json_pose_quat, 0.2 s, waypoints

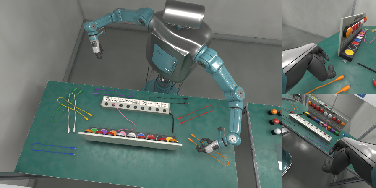R 367 -401 189, -16 20 -97, 77 64 1, 10, tips 18 29 106, 18 65 107, 7 43 74. L 381 539 106, 4 -60 -80, -100 -8 1, 10, tips 18 -29 106, 18 -65 108, 6 -43 74. Base. Camera 801 345 1293, -33 -26 -91, -67 74 3
{"right": {"position": [0.367, -0.401, 0.189], "rotation": [0.117, -0.420, -0.898, -0.059], "gripper": 0.010, "thumb": [0.018, 0.029, 0.106], "index": [0.018, 0.065, 0.107], "middle": [0.007, 0.043, 0.074]}, "left": {"position": [0.381, 0.539, 0.106], "rotation": [0.218, 0.697, -0.642, 0.233], "gripper": 0.010, "thumb": [0.018, -0.029, 0.106], "index": [0.018, -0.065, 0.108], "middle": [0.006, -0.043, 0.074]}, "base": [0.000, 0.000, 0.000]}

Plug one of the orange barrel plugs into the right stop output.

{"right": {"index": [0.018, 0.065, 0.108]}, "left": {"position": [0.363, 0.553, 0.059], "rotation": [0.217, 0.700, -0.639, 0.234], "index": [0.018, -0.064, 0.108]}}
